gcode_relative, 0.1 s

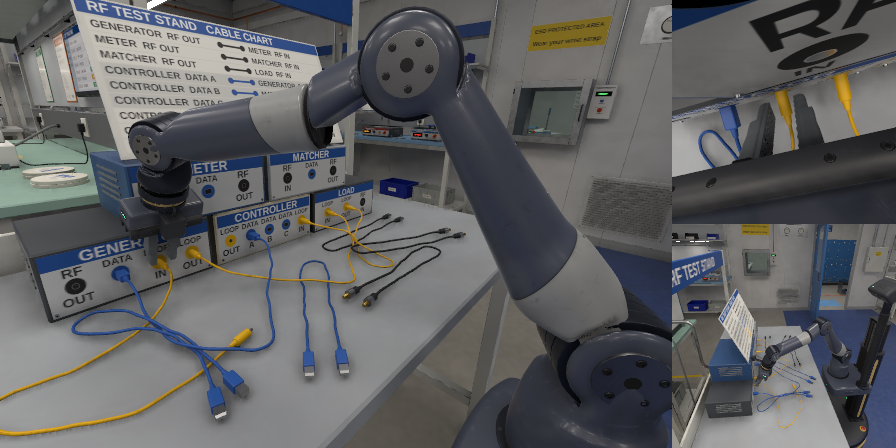R 667 235 72, 43 -1 -90, 0 -100 1, 22. Base. Camera 87 426 319, 63 -71 -33, -74 -67 2

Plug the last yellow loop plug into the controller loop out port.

G91 G1 X-18.0 Y-0.1 Z10.1 A0.0 B0.0 C-2.3 S22.4
